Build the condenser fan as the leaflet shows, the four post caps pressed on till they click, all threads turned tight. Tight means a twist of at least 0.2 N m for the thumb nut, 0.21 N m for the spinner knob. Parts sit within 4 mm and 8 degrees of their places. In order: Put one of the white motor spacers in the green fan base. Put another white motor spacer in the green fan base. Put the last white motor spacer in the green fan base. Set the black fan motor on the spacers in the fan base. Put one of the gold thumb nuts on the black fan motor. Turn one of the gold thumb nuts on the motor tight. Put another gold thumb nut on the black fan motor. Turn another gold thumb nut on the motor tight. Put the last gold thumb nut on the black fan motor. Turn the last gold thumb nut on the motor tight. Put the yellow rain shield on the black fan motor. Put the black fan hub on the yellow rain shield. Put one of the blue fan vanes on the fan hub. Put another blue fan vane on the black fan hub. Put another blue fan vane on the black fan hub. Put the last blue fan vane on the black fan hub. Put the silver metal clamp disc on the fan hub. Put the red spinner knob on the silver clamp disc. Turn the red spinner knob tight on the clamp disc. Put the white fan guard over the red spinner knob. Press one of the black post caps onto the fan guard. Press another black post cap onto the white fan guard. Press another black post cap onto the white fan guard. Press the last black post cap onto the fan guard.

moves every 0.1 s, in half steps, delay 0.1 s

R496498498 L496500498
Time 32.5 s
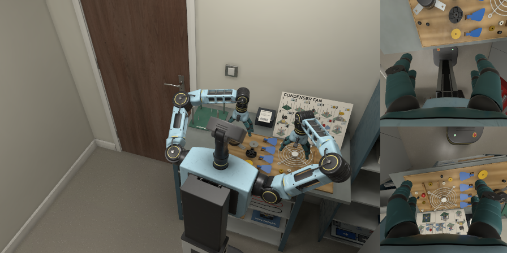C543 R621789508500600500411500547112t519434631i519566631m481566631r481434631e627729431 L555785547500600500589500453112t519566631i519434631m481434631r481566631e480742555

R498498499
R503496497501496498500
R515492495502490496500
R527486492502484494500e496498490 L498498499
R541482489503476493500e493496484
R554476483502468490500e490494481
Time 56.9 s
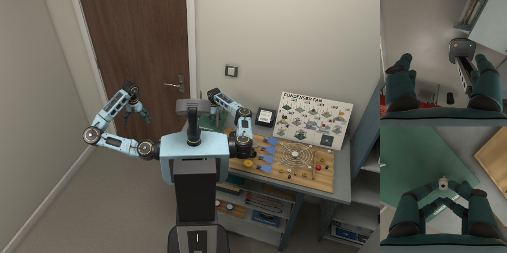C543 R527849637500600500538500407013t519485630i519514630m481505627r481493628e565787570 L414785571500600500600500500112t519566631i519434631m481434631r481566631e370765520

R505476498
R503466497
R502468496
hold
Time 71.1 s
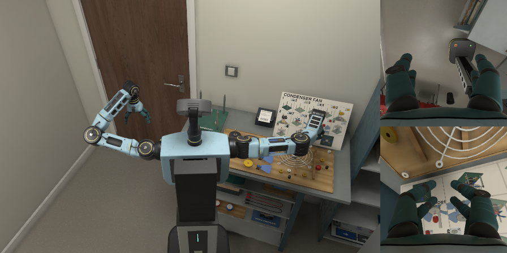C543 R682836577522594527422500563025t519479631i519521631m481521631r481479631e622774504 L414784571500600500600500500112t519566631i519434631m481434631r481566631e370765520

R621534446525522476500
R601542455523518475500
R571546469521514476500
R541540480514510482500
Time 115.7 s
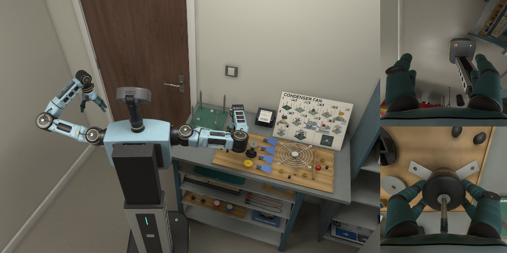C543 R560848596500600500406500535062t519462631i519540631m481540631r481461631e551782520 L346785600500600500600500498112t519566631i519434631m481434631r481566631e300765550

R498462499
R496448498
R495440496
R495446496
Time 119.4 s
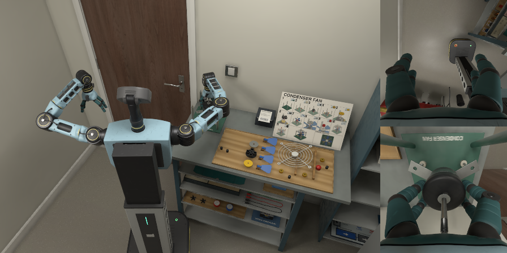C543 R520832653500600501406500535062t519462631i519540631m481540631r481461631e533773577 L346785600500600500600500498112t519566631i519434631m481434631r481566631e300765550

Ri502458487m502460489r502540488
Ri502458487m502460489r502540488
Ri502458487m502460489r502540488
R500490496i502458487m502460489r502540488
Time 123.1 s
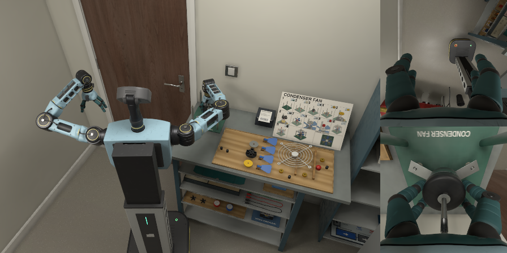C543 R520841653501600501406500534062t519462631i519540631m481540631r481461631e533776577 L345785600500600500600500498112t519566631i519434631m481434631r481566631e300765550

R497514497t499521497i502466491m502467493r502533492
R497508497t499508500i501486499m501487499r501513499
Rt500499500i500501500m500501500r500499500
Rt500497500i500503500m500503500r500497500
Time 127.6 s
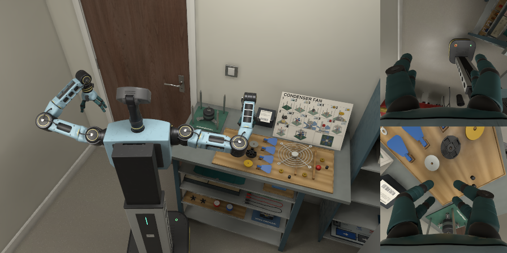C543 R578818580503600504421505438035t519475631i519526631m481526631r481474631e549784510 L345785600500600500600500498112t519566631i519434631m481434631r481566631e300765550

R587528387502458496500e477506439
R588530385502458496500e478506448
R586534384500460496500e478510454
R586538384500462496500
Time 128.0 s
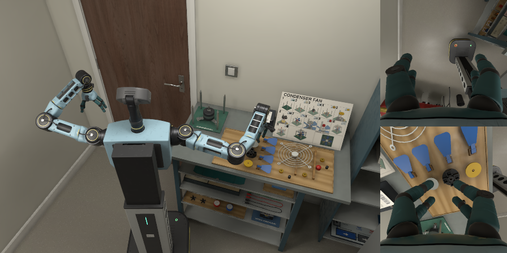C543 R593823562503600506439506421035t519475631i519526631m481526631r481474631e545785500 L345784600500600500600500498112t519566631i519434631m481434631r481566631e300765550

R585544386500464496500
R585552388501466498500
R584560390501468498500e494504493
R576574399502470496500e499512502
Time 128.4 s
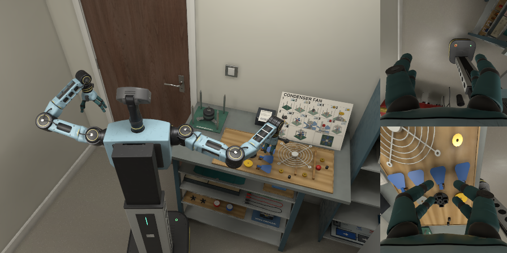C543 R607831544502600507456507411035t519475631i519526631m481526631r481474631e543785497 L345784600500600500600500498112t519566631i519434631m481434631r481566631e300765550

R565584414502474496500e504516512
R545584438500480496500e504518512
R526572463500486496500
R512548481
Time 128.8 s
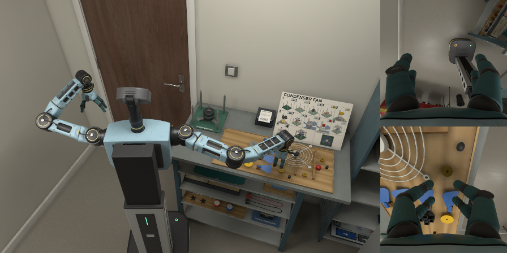C543 R616845532501600508468508406035t519475631i519526631m481526631r481474631e544788499 L346784600500600500600500498112t519566631i519434631m481434631r481566631e300765550

R505522493499496497500
R501506498
hold
hold
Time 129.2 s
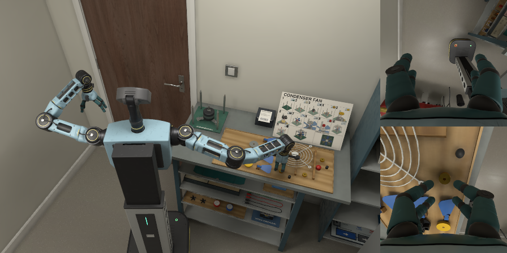C543 R616848531502600508470508405035t519475631i519526631m481526631r481474631e544789500 L345784600500600500600500498112t519566631i519434631m481434631r481566631e300765550

hold
hold
hold
R496498500
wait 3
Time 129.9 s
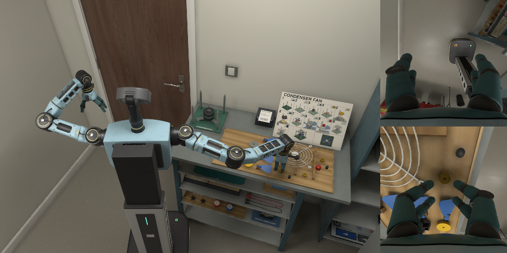C543 R616848532502600508470508405035t519475631i519526631m481526631r481474631e544789499 L345784600500600500600500498112t519566631i519434631m481434631r481566631e300765550

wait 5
R498512499
R496524498503500499500
R496536498
R497540497
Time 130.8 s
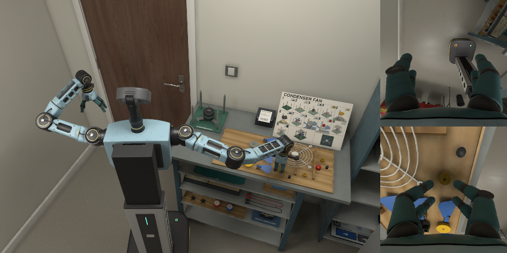C543 R616851532503600508470509405035t519475631i519526631m481526631r481474631e543790499 L345784600500600500600500498112t519566631i519434631m481434631r481566631e300765550

R499534497
R499526497
hold
hold
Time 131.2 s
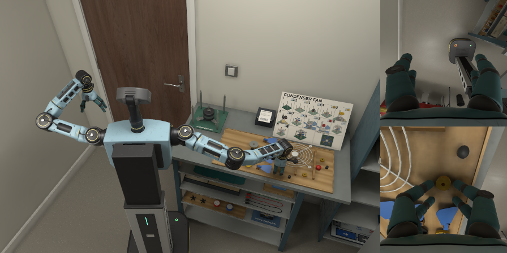C543 R616857531503600509470509405035t519475631i519526631m481526631r481474631e543791500 L346784600500600500600500498112t519566631i519434631m481434631r481566631e300765550

R498500499
Rt500505500i500495500m500494500r500506500
Ri500490500m500490500r500510500
Rt500505500m500493500r500507500
Rt500505500i500495500m500495500r500505500
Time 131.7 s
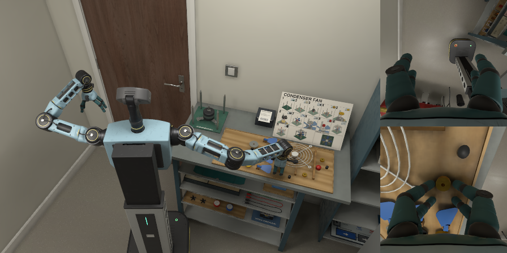C543 R616857531503600509470509405026t519479631i519521631m481520631r481480631e543791500 L345784600500600500600500498112t519566631i519434631m481434631r481566631e300765550

Rt500504498i500495498m500495498r500505498
Rt500514495i500481492m500481492r500519492
Rt500522490i500468483m500470484r500530484
Rt500523489i500465480m500470482r500530482
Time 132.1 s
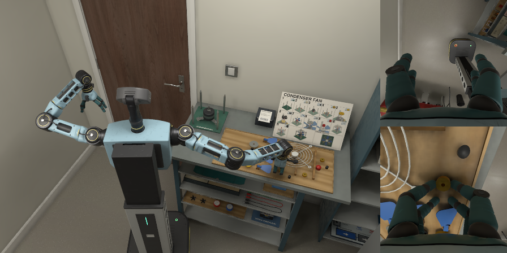C543 R616857531503600509470509405021t519481630i519518631m481509628r481491628e543791500 L345784600500600500600500498112t519566631i519434631m481434631r481566631e300765550

Rt500523490i500465480m500479487r500522487
R498494499t499521491i500466481m500481488r500519488
R498488499t499520492i500467483m500482490r500518490
R498476499t499519492i500468483m500483490
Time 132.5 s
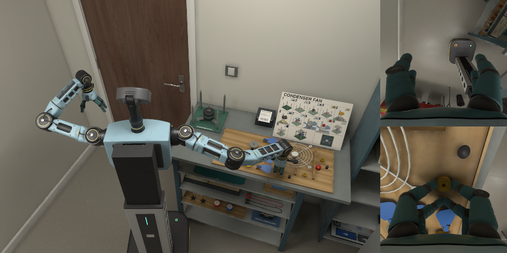C543 R616856531503600509470509405019t519483630i519518631m481505626r481495626e543791500 L345784600500600500600500498112t519566631i519434631m481434631r481566631e300765550

R498466499t500518493i500469485m500483491r500517491
R498456499i500470485m500484491r500516491e500494496
R499452497t500517493m500485491r500515491
R499456497t500517494i500471486m500486492r500514492
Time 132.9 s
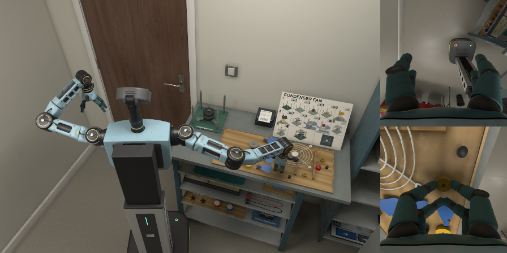C543 R616851531503600509470509405019t518483630i519518631m481505627r481495627e543790499 L345784600500600500600500498112t519566631i519434631m481434631r481566631e300765550

R498464499t500516494i500472487
R498476499i500473487m500487493r500513493
Rt500516494i500474488
Rt500515494m500488493r500512493
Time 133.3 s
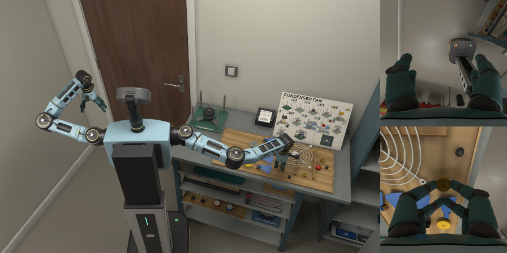C543 R616846531503600509470509405020t518482630i519518631m481505627r481495627e543788498 L345784600500600500600500498112t519566631i519434631m481434631r481566631e300765550

Rm500488494r500512494
Rt500515495i500475489
hold
R491494505500496500500
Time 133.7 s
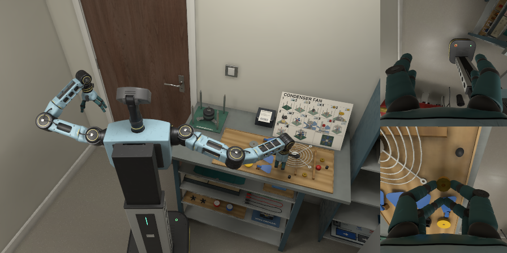C543 R616845531503600509470509405020t519482630i519518631m481506627r481494627e543788498 L345784600500600500600500498112t519566631i519434631m481434631r481566631e300765550

R482486518498490499500
R467476538498476499500t500514495i499476490m500490495r500510495
R452464558498460499500i499477490
R443456572500444500500t500513495i499477490m500491495r500509495e495494491
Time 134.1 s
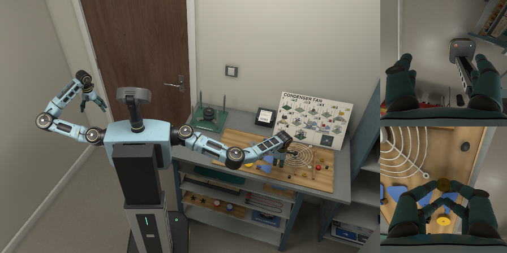C543 R612842537502600508481508402020t519482630i519518631m481506627r481494627e543787497 L346784600500600500600500498112t519566631i519434631m481434631r481566631e300765550

R438452578500434500500i499477490e502496501
R438452578500428500500e504496506
R439454576500424500500
R440454573500420500500
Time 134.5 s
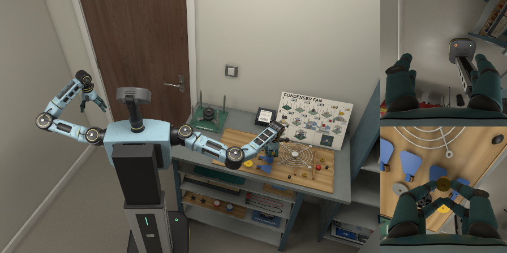C543 R602835549500600508519508402020t519482630i519518631m481506627r481494627e543786497 L345784600500600500600500498112t519566631i519434631m481434631r481566631e300765550

R443456572500418500500
R443456570500418500500e514492525
R443458570500418500500
R446458569500418500500
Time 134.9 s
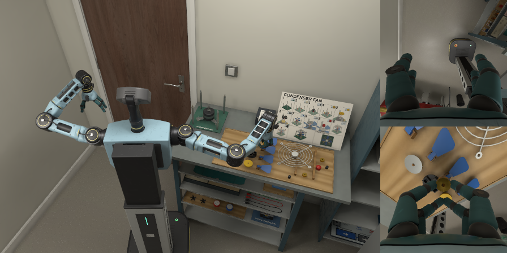C543 R593828561498600507561507421020t519482630i519518631m481506627r481494627e545784500 L345784600500600500600500498112t519566631i519434631m481434631r481566631e300765550

R446458569500416500500
R445458566500418500500
R444458568502418501500e516492541
R444458568503418499500e516494545
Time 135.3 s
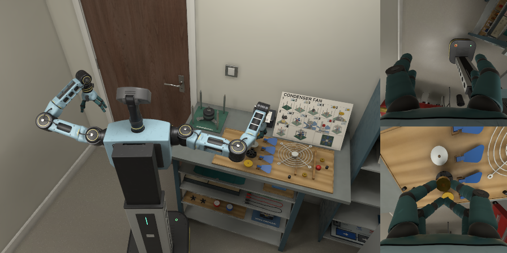C543 R584821573495600504590506458020t519482630i519518631m481506627r481494627e548782506 L345784600500600500600500498112t519566631i519434631m481434631r481566631e300765550

R443458570503420499500
R443456572503422499500
R439454575502424501500
R439452576502426501500
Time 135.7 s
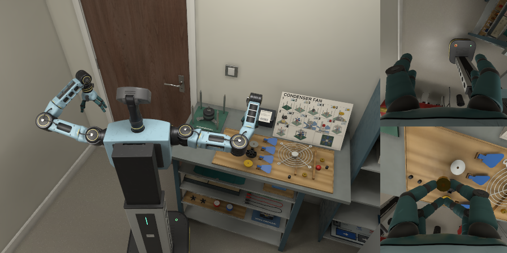C543 R575814585494600503600506502020t519482630i519518631m481506627r481494627e550780515 L345784600500600500600500498112t519566631i519434631m481434631r481566631e300765550

R435452579502430501500
R440454573503442499500
R449462561503456499500
R464472541500472500500
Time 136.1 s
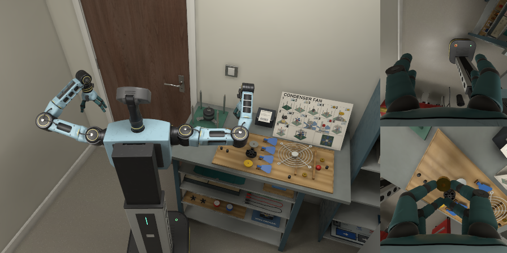C543 R565807597494600502593505537020t519482630i519518631m481506627r481494627e552776526 L345785600500600500600500498112t519566631i519434631m481434631r481566631e300765550

R478484521500484500500t500513496i499477490m500491496
Ri499477490
Ri499477490
R499498497502500501500i499477490
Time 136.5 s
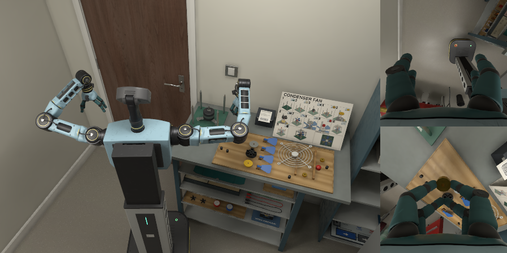C543 R562805600494600501590505543020t519482631i519518631m481506627r481494627e552776529 L345784600500600500600500498112t519566631i519434631m481434631r481566631e300765550

Rt500512496i499478491m500492496r500508496
Ri499479491m500493496r500507496
Ri499480491 B497497505
Ri498480492m500493497r500507497 B491491515
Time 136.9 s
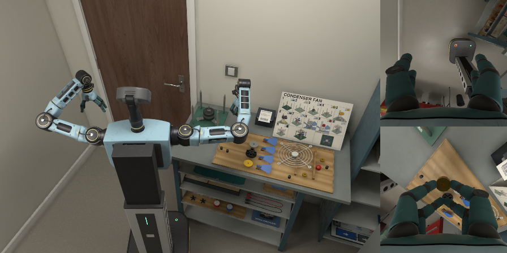C543 R562805601494600501590505544020t519482631i519518631m481506627r481494627e552776529 L345785600500600500600500498112t519566631i519434631m481434631r481566631e300765549

Rt500511496i498480492 B485485526
Ri498480491 B479479536
Ri498480492r500507497 B473473546
Ri498480491 B468467555
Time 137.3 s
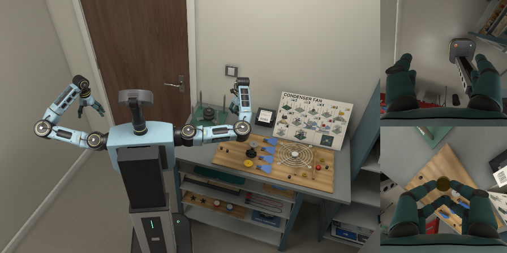C543 R561805606494600501585505552020t519481631i519518631m481506627r481494627e558776533 L345785582500600500600500508112t519566631i519434631m481434631r481566631e305765527

Ri498480492 B464462562
Ri498480492m500494497 B461458569
Ri498480492 B458455574
Ri498480492 B456453578
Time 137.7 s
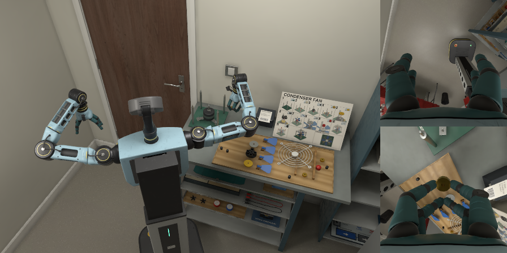C543 R557805615493600500573505568020t519481631i519518631m481506627r481494627e569776544 L351785549500600500596500528112t519566631i519434631m481434631r481566631e322765488

Ri498480492r500506497 B455451581
Ri498480492 B455450582
Ri498480492 B455450581
Ri498480492 B456452578
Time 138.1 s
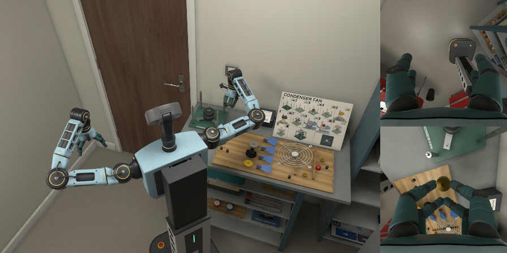C543 R551805625494600498554505584020t519481631i519518631m481506627r481494627e579776559 L366785512500600500587500550112t519566631i519434631m481434631r481566631e353765446

Ri498480492 B458454575
Ri498480492 B461458570
Ri498480492 B464462564
Ri498480492 B468467556
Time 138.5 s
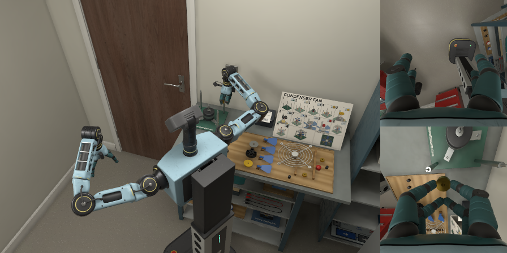C543 R543805633494600497536505593020t519481631i519518631m481506627r481494627e585776574 L386784483500600500574500567112t519566631i519434631m481434631r481566631e387765416

Ri498480492 B473472548
Ri498480492 B478477538
Ri498480492 B484483528
Ri498480492 B490490517
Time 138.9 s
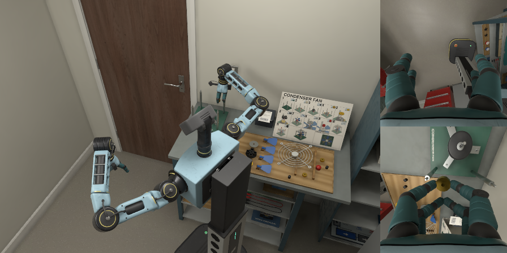C543 R539805636495600496524505597020t519481631i519518631m481506627r481494627e586776583 L400784469500600500566500575112t519566631i519434631m481434631r481566631e409765402

Ri498480492
Ri498480492
Ri498480492
Ri498480492
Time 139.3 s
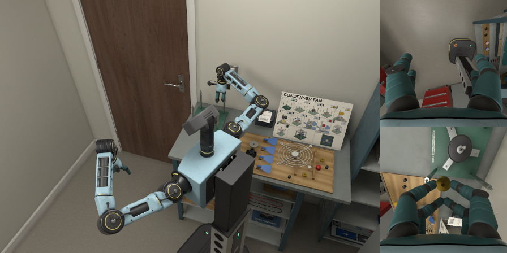C543 R537805637495600496523505597020t519481631i519518631m481506627r481494627e586776583 L401785468500600500565500576112t519566631i519434631m481434631r481566631e411765401

Ri498480492
Ri498480492
Ri498480492
Ri498480492
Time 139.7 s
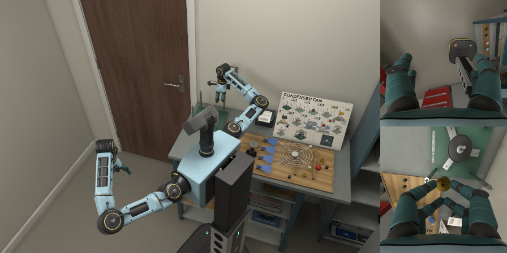C543 R538805637495600496523505597020t519481631i519518631m481506627r481494627e587776583 L401784468500600500565500576112t519566631i519434631m481434631r481566631e411765401

Ri498480492
Ri498480492
Ri498480492
Ri498480492
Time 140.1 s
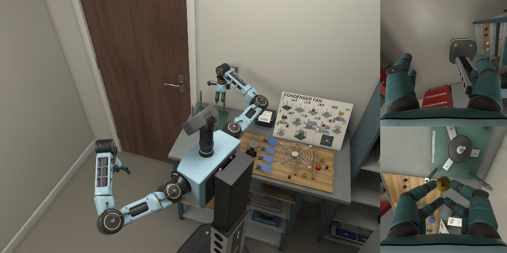C543 R537805637495600496523505597020t519481631i519518631m481506627r481494627e587776583 L401785468500600500565500576112t519566631i519434631m481434631r481566631e411765401

Ri498480492
R501504498i498480492
R501524498i498480492
R500552500i498480492
R497584501i498480492
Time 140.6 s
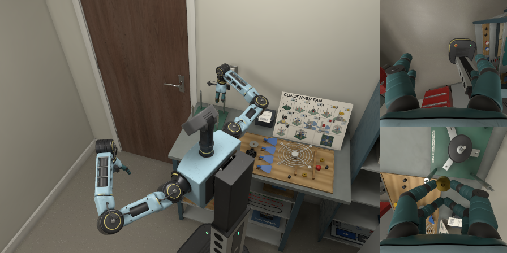C543 R537807637495600496523505597020t519481631i519518631m481506627r481494627e587776583 L401785468500600500565500576112t519566631i519434631m481434631r481566631e411765401

R497604501i498480492
R499604502i498480492
R500594500i498480492
R500578500502498501500i498480492
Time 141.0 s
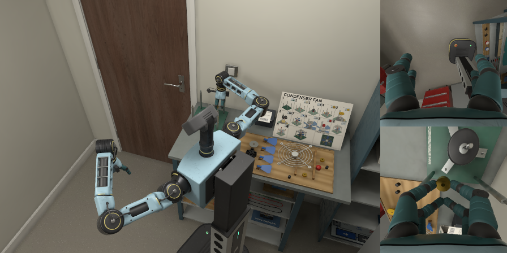C543 R537824638495600496524505597020t519481631i519518631m481506627r481494627e589777582 L401784468500600500565500576112t519566631i519434631m481434631r481566631e411765401

R501566498i498480492
R501560498i498480492
R501558498500500500500i498480492
R501556498i498480492
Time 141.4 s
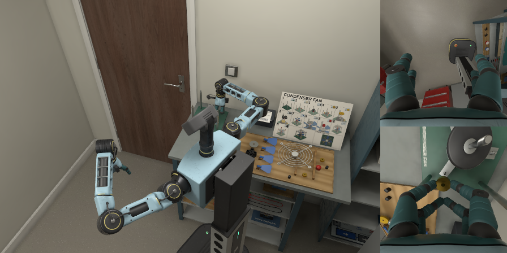C543 R537835638495600496523505597020t519481631i519518631m481506627r481494627e589777582 L401784468500600500565500576112t519566631i519434631m481434631r481566631e411765401

R501552498i498480492
R501534498i498480492
Ri498480492
Ri498480492
